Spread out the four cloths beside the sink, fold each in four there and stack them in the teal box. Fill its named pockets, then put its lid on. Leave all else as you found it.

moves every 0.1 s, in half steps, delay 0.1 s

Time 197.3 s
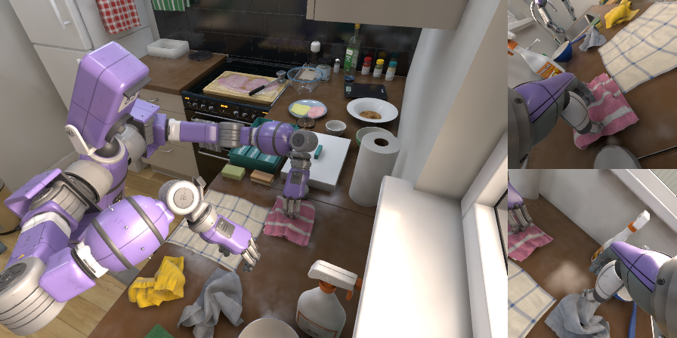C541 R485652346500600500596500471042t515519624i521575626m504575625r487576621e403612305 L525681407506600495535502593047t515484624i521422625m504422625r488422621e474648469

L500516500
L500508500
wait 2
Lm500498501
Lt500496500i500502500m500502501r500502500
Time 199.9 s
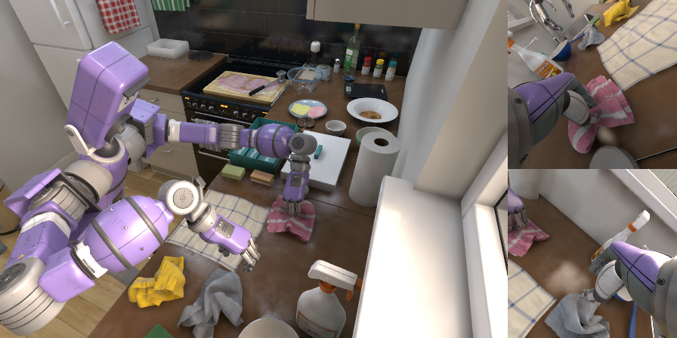C541 R485652346500600500596500471042t515519624i521575626m504575625r487576621e403612305 L525683407506600495535503593010t515469626i522445627m504443626r488447622e474650469

Lt505458480i497523489m501511495
Lt505457477i498525487m501511495
Lt505459478
hold
hold
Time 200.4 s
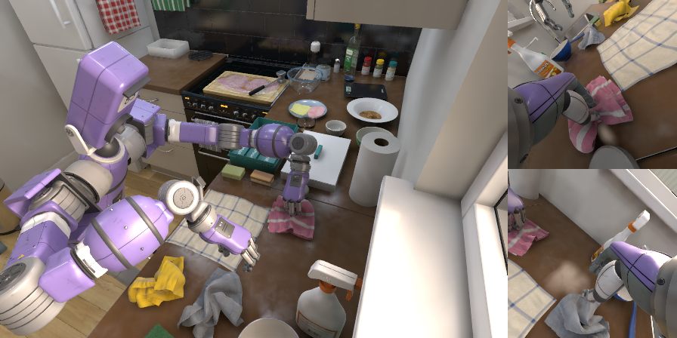C541 R485652346500600500596500471042t515519624i521575626m504575625r487576621e403612305 L525683407506600495535503593003t516463625i521446626m505445624r488451622e474650469

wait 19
L499496498
L499484496
L498468492
L495454491
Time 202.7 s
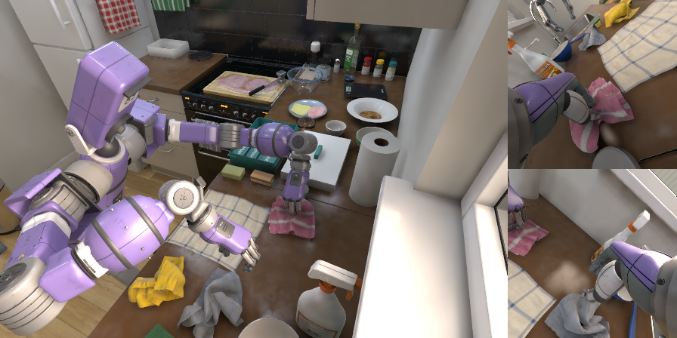C541 R485652346500600500596500471042t515519624i521575626m504575625r487576621e403612305 L525679406506600495535502594002t516463625i521446626m505445624r488451622e474648468

L493440490
L493432492502498499500e505462494
L492428494502496499500e504456501
L491428498502496499500e504460499
